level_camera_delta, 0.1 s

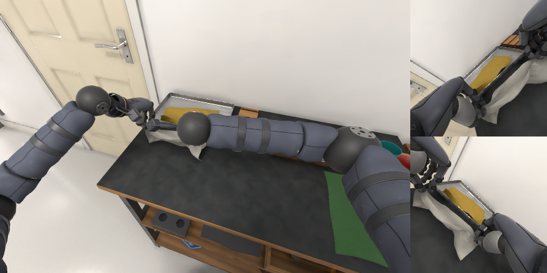R -19 436 409, 2 99 15, 13 -15 98, 0, tips 17 53 122, 21 67 125, 3 54 125, -13 56 121, -27 58 109. L -193 433 482, 8 99 14, -46 16 -87, 0, tips 16 -32 123, 22 -46 124, 8 -46 125, -13 -47 122, -28 -49 110. Base. Head 7 46. Camera 521, 0 72 70, 100 0 0

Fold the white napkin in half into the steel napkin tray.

R496513485497500500500t501523487i500485495m501494497r500500500l500500500 L495513486497500502500t503473489i496515492m498507496r500500500l500500500 B500500500
